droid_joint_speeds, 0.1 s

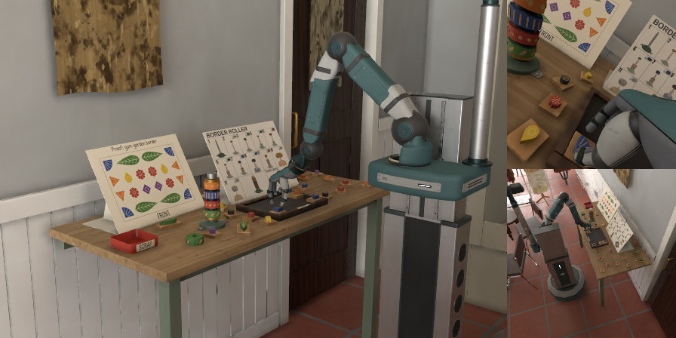R joints 81 38 132 -27 15, 156 -449 58, 16 0 -99, -5 -100 -1, 17, tips 15 24 125, 15 69 126, 7 44 71. Torso joints 736. Base. Camera 1828 891 674, -74 -64 -23, -66 76 0

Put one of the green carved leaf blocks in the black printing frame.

[-0.44, -0.08, -0.18, 0.19, -0.53, 0.82, 0.000, 0.000, 0.000, 0.000, 0.000, 0.000, 0.000, 0.000, 0.000, -0.001, 0.000, 0.000, 0.00]
